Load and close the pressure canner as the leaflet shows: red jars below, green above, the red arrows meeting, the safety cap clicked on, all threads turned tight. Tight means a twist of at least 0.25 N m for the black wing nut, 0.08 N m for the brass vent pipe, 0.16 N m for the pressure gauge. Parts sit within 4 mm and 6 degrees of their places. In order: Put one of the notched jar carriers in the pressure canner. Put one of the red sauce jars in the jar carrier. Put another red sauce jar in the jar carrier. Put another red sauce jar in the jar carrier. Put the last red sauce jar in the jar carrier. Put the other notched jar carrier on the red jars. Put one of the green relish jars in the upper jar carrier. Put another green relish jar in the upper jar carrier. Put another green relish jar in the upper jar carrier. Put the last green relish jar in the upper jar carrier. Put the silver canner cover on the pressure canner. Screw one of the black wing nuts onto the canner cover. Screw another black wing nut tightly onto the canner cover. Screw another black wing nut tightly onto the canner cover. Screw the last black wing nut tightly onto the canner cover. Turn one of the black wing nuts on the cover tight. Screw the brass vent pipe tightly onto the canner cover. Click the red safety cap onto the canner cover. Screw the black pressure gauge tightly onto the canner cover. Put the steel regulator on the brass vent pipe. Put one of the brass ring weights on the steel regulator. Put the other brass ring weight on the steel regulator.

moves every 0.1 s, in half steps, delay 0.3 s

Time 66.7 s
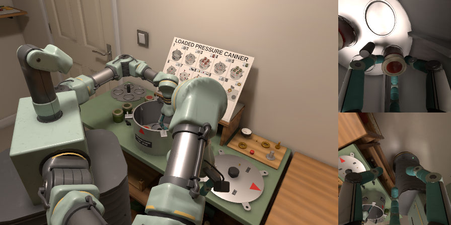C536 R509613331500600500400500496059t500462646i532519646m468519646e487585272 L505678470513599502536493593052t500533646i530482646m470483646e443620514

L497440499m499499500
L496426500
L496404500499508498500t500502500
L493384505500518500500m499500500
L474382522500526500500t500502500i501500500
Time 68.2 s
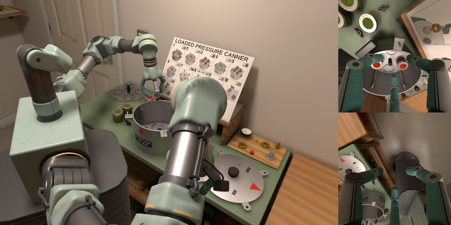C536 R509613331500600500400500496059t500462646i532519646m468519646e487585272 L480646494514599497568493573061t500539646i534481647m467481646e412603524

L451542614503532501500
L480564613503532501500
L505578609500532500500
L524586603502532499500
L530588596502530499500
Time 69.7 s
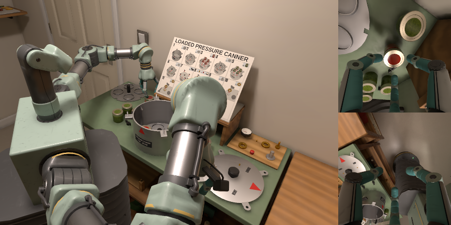C536 R509613331500600500400500496059t500462646i532519646m468519646e487585272 L471673541511599491594493532061t500539646i534481647m467481646e396617528

L500496496
hold
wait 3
L499512498t500503500i503498500m497498500
L502528499
L502538499e509510501
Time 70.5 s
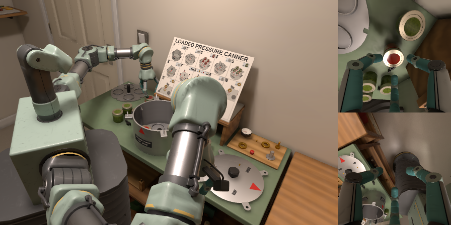C536 R509613331500600500400500496059t500462646i532519646m468519646e487585272 L471673541511599491594493532061t500539646i534481647m467481646e396616528

L499536498e504508500
L499522498
L497510499
hold
hold
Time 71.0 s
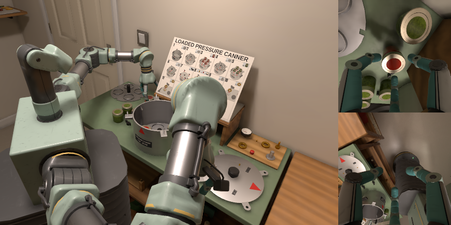C536 R509613331500600500400500496059t500462646i532519646m468519646e487585272 L471679541511599491594493532067t500541646i536479646m464479646e397618528

hold
L499500498t500496500i496502500m504503500
L499502498
Lt500496500i496502500
Lt500496500i496502500m504502500
Lt500496500i496502500m504502500
Lt500496500i500501500m504502500
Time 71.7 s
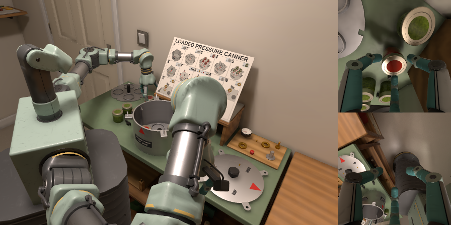C536 R509613331500600500400500496059t500462646i532519646m468519646e487585272 L471680541511599491594493532061t500539646i534480647m466481646e397618528

Lt500501500i499501500m501500500
Lt500489497i484509495m515509495
Lt500476491i469517485m529517485
Lt500468485i461522476m538522476
L497492499t500469486
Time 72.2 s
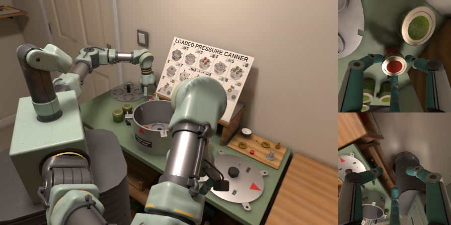C536 R509613331500600500400500496059t500462646i532519646m468519646e487585272 L471681541511599491594493532055t500535646i532482647m470482647e397619528

L497484497i462521477m537521477
L498460496500504500500
L497434493500510500500
L495402483500514500500
L491384469500518500500
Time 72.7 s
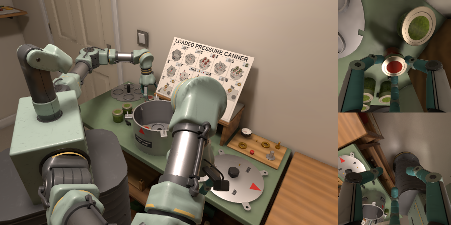C536 R509613331500600500400500496059t500462646i532519646m468519646e487585272 L471680541511599491594493532050t500532645i530483646m471484646e397618528

L489374455500520500500
L487376443500522500500
L485378435500522500500
L484382431500520500500
L487388423500520500500
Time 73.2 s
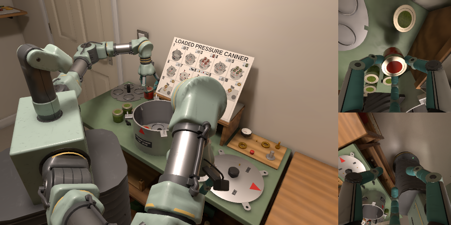C536 R509613332500600500400500496059t500462646i532519646m468519646e487585272 L470662537510599490597493523050t500532645i530483646m471484646e396612527

L492398414500520500500
L503418399500522500500
L514442385500522500500e533458486
L525476379498522501500
L535502377498520501500i463522477m538520477
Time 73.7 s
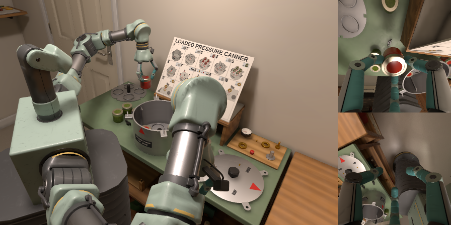C536 R509613331500600500400500496059t500462646i532519646m468519646e487585272 L468638522509599489599492508050t500532645i530483646m471484646e396601525

L541526381498520501500
L544540384500520500500
L545548385500520500500
L545550385500520500500
L545550385497522499500
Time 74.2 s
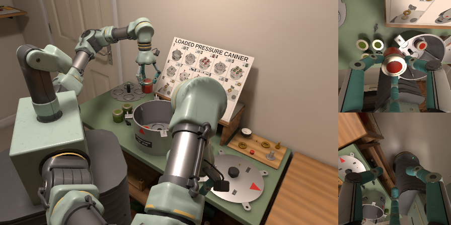C536 R509613331500600500400500496059t500462646i532519646m468519646e487585272 L473633497506599488599493492050t500532645i530483646m472483646e405596523

L545550385497522499500
L545550385497522499500
L544554388500520500500
L539566399500518500500
L533580414500514500500
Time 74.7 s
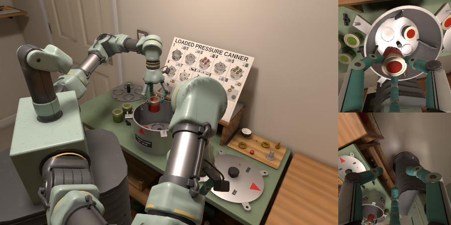C536 R509613331500600500400500496059t500462646i532519646m468519646e487585272 L483644473504599487597493477050t500532645i530483646m472483646e423599519

L521588441499510498500
L510582467
L501554487
L498526496
hold
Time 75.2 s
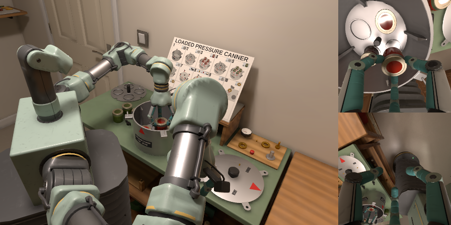C536 R509613331500600500400500496059t500462646i532519646m468519646e487585272 L492660452502599487593494465050t500532645i530483646m472483646e443606512

Li461521477
hold
hold
hold
hold
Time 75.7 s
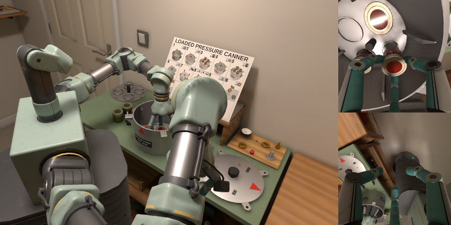C536 R509613331500600500400500496059t500462646i532519646m468519646e487585272 L492667451503599487593493464050t500532645i530483646m471483646e445610512

L495496504
hold
hold
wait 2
L496510500
L496524500501500502500
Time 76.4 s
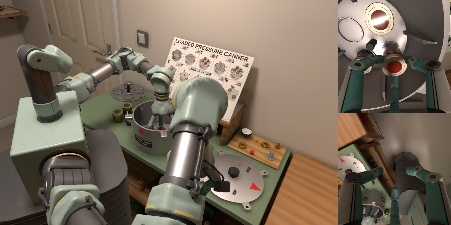C536 R509613331500600500400500496059t500462646i532519646m468519646e487585272 L492667451503599487593493464050t500532645i530483646m471483646e444610512

L495542498
L497548499
L497546499
L498536501
L496522500
hold
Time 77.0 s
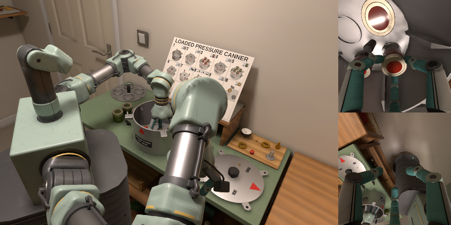C536 R509613331500600500400500496059t500462646i532519646m468519646e487585272 L492673451502599487593494464050t500532645i530483646m471483646e445614512

hold
hold
Lt500485495i479511492m521512492
L499498503500502500500t500501500i499500500m501500500
L500498504t500501500i501499500m499499500
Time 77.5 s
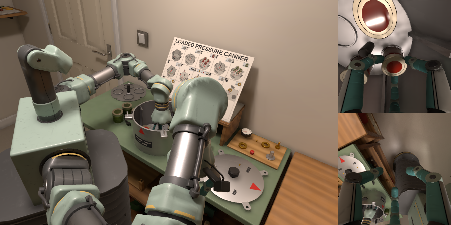C536 R509613331500600500400500496059t500462646i532519646m468519646e487585272 L492678451502599487593494464050t500532645i530483646m471483646e445617512

L500494504500500500500t500502500i502499500m498499500
L500478504t500503500i503499500m498499500
L499460503t500507500i505497500m495497500
L498440501m494496500
L497426499500502500500t500505501m496497500
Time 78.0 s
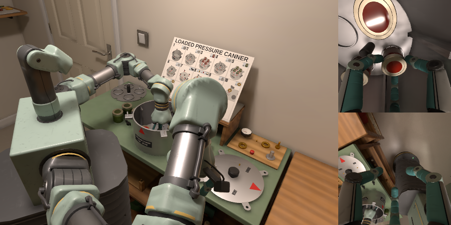C536 R509613331500600500400500496059t500462646i532519646m468519646e487585272 L492678451501599487593494463056t500535646i532481646m468482646e445617512

L497402499503522501500m498499500
L504382498506544504500i501500500
L530378498510564504500
L561390496513574505500
L596422496515578505500
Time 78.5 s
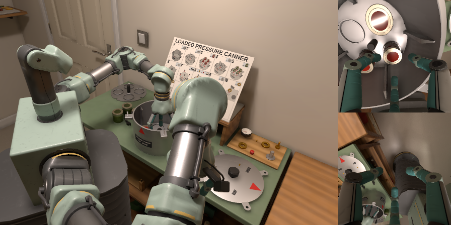C536 R509613331500600500400500496059t500462646i532519646m468519646e487585272 L492664451501599488591494458069t500543647i537478646m463479646e445609511

L621454494515580505500
L633490496516582502500
L636516497514582498500
L627542498516582496500
L619562499515580494500
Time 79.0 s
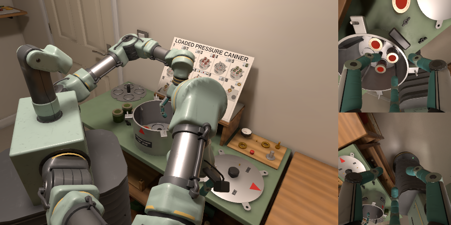C536 R509613331500600500400500496059t500462646i532519646m468519646e487585272 L509646451493600499556503417069t500543647i537479646m463479646e455590496

L604586499512574493500
L587600500510564493500
L559606501507544495500
L535598500
L513566501
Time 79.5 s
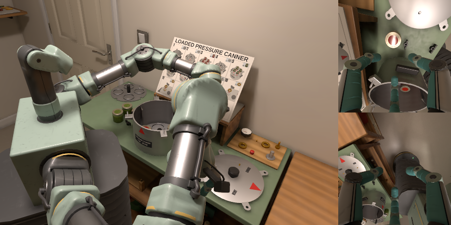C536 R509613331500600500400500496059t500462646i532519646m468519646e487585272 L535657450498599512503512401069t500543647i537479646m463479646e471593475

hold
hold
hold
hold
hold
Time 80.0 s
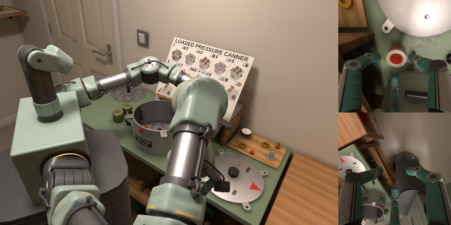C536 R509613331500600500400500496059t500462646i532519646m468519646e487585272 L542673450501599514489514402069t500543647i537479646m463479646e477605471

L498530501t500495500i496502500m504502500
L498556501
L496556500t500495500i496502500m504502500
Lt500495500i496502500m504502500
Lt500495500i496502500m504502500
Lt500495500i496502500m504502500
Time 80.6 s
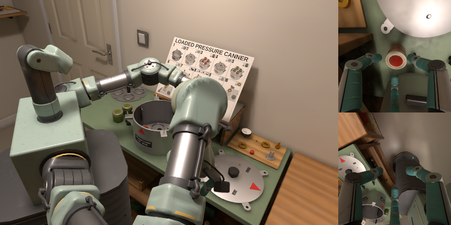C536 R509613331500600500400500496059t500462646i532519646m468519646e487585272 L542677450502599514489514402063t500539647i535480646m466480646e477607471

Lt500501500i500501500m501501500
Lt500488496i485509495m514509495
Lt500476490i471517486m529518486
Lt500467485i462522477m538522477
L498494501
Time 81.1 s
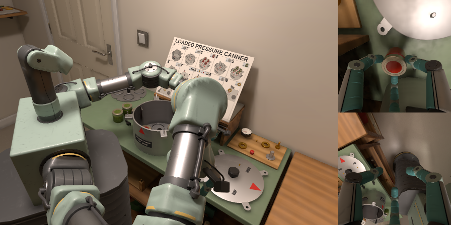C536 R509613331500600500400500496059t500462646i532519646m468519646e487585272 L542681450502599514489514402053t500534647i530482646m470482646e477610471

L496486502
L496466502t500470486
L496442500
L496412500500498500500
L494386501500494500500
L485372506500492500500
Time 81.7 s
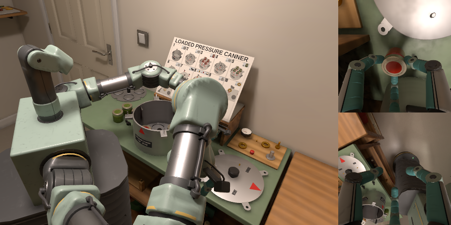C536 R509613331500600500400500496059t500462646i532519646m468519646e487585272 L542679450502599514489514402050t500532646i529483646m471483646e477609471

L471370514500492500500
L451378527500490500500
L434388539500490500500
L420398547500490500500
L413406552500490500500
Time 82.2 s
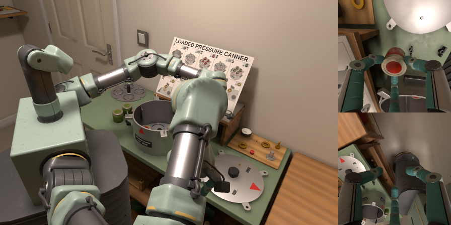C536 R509613331500600500400500496059t500462646i532519646m468519646e487585272 L541658451501599514493514401050t500532646i529483646m471483646e474595470

L404422556500490500500
L397440559500490500500e419464576
L390470564500490500500
L388498565498490501500
L398534561498490501500
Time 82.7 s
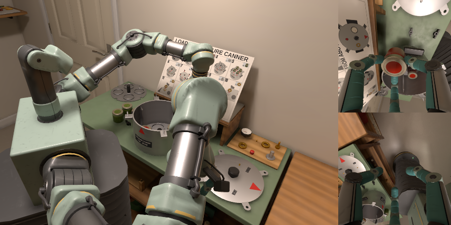C536 R509613331500600500400500496059t500462646i532519646m468519646e487585272 L525637460501599514500514401050t500532646i529483646m471483646e460580482

L408564554499490503500
L420588547501490502500
L427600544501490502500
L432606540500490500500
L434606539500490500500
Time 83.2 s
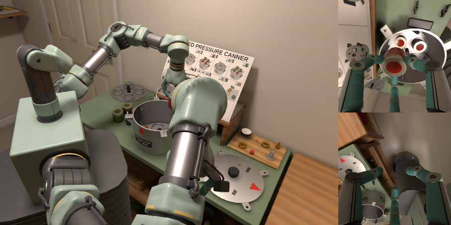C536 R509613331500600500400500496059t500462646i532519646m468519646e487585272 L503638473500599514507514401050t500532646i529483646m471483646e442580501

L442596531500492500500
L454580526500494500500
L473550514500496500500
hold
L496504500
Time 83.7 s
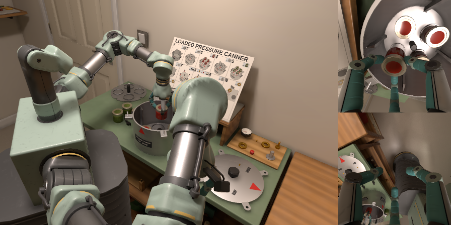C536 R509613331500600500400500496059t500462646i532519646m468519646e487585272 L489660482498599514514514402050t500532646i529483646m471483646e433594514

hold
hold
hold
L497510499498500501500
L497524499
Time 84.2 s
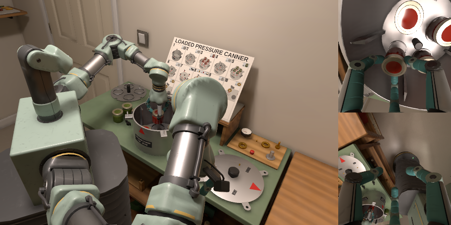C536 R509613331500600500400500496059t500462646i532519646m468519646e487585272 L486667484498599514516514402050t500532646i529483646m471483646e431598516

L497540499
L497548499
L497546499
L497536499499500498500
L497520499
